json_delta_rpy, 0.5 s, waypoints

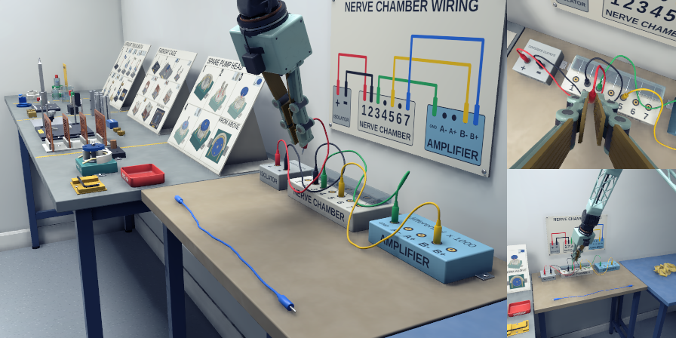R 912 301 166, 40 17 -90, 28 -96 -6, 10. Camera 365 -687 405, 40 88 -27, 91 -41 -1

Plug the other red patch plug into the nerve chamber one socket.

{"arm": {"position": {"x": 34.8, "y": 64.1, "z": -33.0}, "rotation": {"roll": 2.7, "pitch": -14.9, "yaw": -13.6}, "grip": 0.00}}
